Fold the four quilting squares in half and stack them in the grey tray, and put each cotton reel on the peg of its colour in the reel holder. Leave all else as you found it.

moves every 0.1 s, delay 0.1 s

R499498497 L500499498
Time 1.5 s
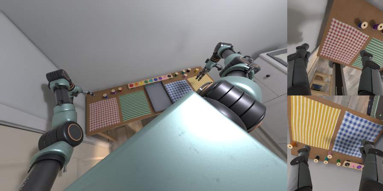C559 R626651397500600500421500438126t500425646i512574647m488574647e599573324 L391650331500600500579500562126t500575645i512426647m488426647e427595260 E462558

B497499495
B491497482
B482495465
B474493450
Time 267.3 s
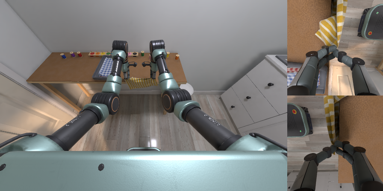C557 R516632377499600500496500600000t500495642i512507645m488508645e534590301 L467632376500600500503500400000t500503642i512495645m488495645e457594299 E500556

B505500500
B515500500
B527500500
B537500500
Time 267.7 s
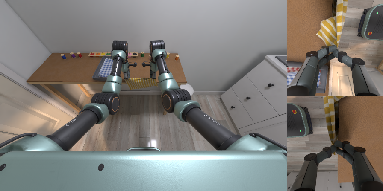C557 R516631378499600501496499600000t500495642i512507645m488508645e534590303 L467631377500600501503501400000t500503642i512495645m488495645e457594301 E500556

B545500500
B551500500
B554500500
B554500500
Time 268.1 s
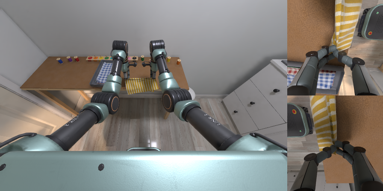C557 R516632378499600500496500600000t500495642i512507645m488508645e534589301 L467632376500600500503500400000t500503642i512495645m488495645e457594300 E500556

B553500500
B547500500
B541500500
B532500500
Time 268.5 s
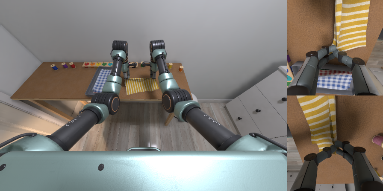C557 R516632377499600500496500600000t500495642i512507645m488508645e534590300 L467632375500600500503500400000t500503642i512495645m488495645e457594298 E500556

B522500500
B511500500
hold
hold
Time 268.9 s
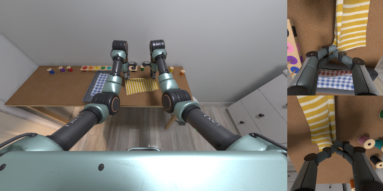C557 R516632376499600500496500600000t500495642i512507645m488508645e534590299 L467632375500600500503500400000t500503642i512495645m488495645e457594297 E500556

hold
hold
hold
hold
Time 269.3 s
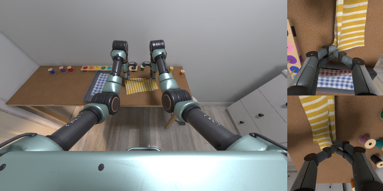C557 R516632377499600500496500600000t500495642i512507645m488508645e534590301 L467632376500600500503500400000t500503642i512495645m488495645e457594299 E500556

hold
hold
hold
hold
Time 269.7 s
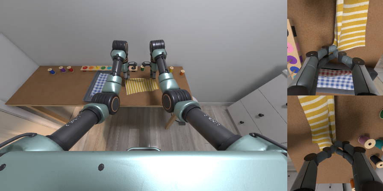C557 R516632377499600500496500600000t500495642i512507645m488508645e534590301 L467632376500600500503500400000t500503642i512495645m488495645e457594299 E500556

hold
L500499499
R500502499 L500501499
R500505500500501500500 L500505500
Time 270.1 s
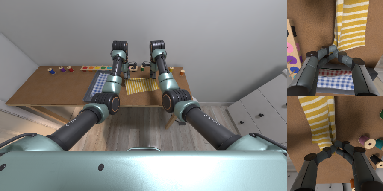C557 R516632377499600500496500600000t500495642i512507645m488508645e534590301 L467632376500600500503500400000t500503642i512495645m488495645e457594299 E500556

R501508500 L500508500
R501509500 L500509500
R500510500 L500510500
R500509501 L500509500
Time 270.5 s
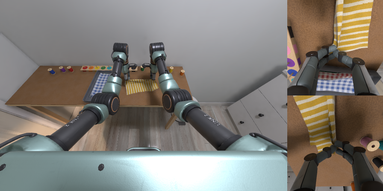C557 R516636378499600500497500600000t500495642i512507645m488508645e534590301 L467636376500600500503500400000t500503642i512495645m488495645e457595299 E500556

R500508500 L500508500
R501506500 L500506500
R501504499 L500503500
hold
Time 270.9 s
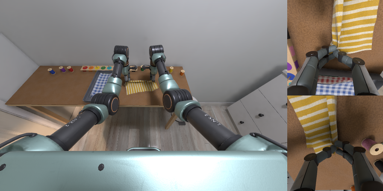C557 R516640378499600500497500600000t500495642i512507645m488508645e535590301 L467640377500600500503500400000t500503642i512495645m488495645e457595299 E500556

hold
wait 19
L501499498t500485491i500513493m500514493
L501499498500499500500t500497497i500502497m500503497
L501500497499498500500t500516502i500485501m500486501
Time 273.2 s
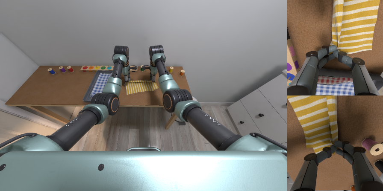C557 R516640378499600500497500600000t500495642i512507645m488508645e535590301 L467640377500600500503500400000t500503642i512495645m488494645e457595299 E500556

Lt500525504i500476502m500479502
L500499497500499500500t500528504i500476502m500476502
L501499496500498500500t500516502i500485501m500485501
Li500494500m500493500
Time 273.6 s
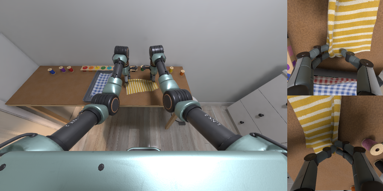C557 R516640378499600500497500600000t500495642i512507645m488508645e535590301 L467640376500600499506499400037t500528646i512473647m488474647e457595298 E500556

L501499498499499500500i500499500
L500499498
hold
hold
hold
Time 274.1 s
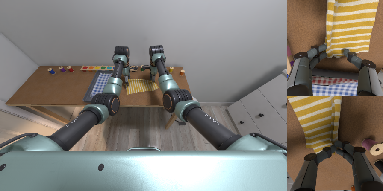C557 R516640378499600500497500600000t500495642i512507645m488508645e535590301 L467640375500600498507498400043t500531646i512470647m488470647e457595298 E500556

hold
hold
hold
L500499499
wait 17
L500501499
L500505499501500500500
L500508499
L500508499501499500500
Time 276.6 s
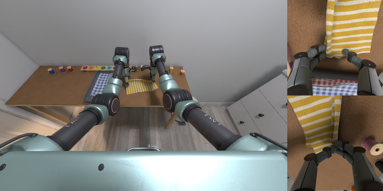C557 R516640378499600500497500600000t500495642i512507645m488508645e535590301 L467642376500600499507499400043t500531646i512470647m488470647e457596298 E500556

L500508499
L500507499501500500500
L500507498
L500506498
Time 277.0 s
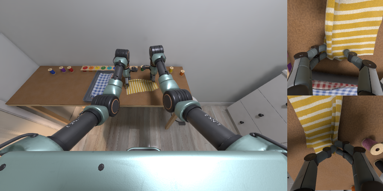C557 R516640379499600500497500600000t500495642i512507645m488508645e535590302 L467644376500600500508500400043t500531646i512471647m488471646e457597298 E500556

L500505498t500499500
hold
L500504498
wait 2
L500503498
